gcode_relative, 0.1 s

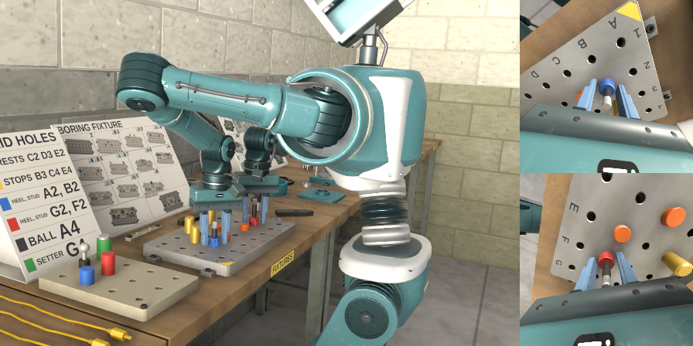R 301 -54 43, 0 0 -100, 77 64 0, 36. L 303 146 43, 0 0 -100, 66 75 0, 36. Base. Camera -266 1133 431, 42 -89 -20, -90 -44 6

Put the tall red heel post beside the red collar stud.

T1 G91 G1 X0.0 Y-0.1 Z14.5
T2 G91 G1 X-0.3 Y0.3 Z14.8 A0.0 B0.0 C1.0 S36.1
